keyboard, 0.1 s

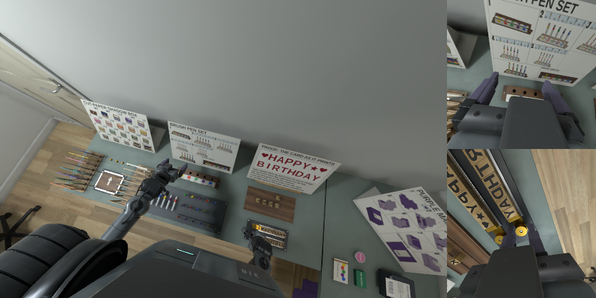R 170 969 -210, 0 100 0, -51 0 -86, 29. L -250 777 173, 18 74 65, 96 0 -26, 94. Base. Camera 1006, 0 95 31, 100 0 0

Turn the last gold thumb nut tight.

R> d4 r14 q1 z40
